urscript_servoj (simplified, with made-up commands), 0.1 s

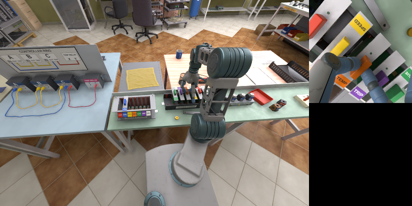R joints 36 -29 16 106 2 64 -97, 532 -144 148, -11 0 -99, 3 100 0, 7, tips 0 -12 157, 123 0 139, 0 14 157, -123 0 139. Torso joints 575. Base. Camera 13 155 738, 59 -6 -81, -10 -99 0
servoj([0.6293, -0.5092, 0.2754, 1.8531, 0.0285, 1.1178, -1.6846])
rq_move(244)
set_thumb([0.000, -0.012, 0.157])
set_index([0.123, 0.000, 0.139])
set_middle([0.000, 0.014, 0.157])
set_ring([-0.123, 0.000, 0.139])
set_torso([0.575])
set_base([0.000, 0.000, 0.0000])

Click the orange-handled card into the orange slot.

servoj([0.6293, -0.5090, 0.2738, 1.8520, 0.0286, 1.1199, -1.6847])
rq_move(255)
set_thumb([0.000, 0.016, 0.136])
set_index([0.116, 0.000, 0.145])
set_middle([0.000, -0.028, 0.121])
set_ring([-0.116, 0.000, 0.145])
set_base([0.000, 0.000, 0.0001])
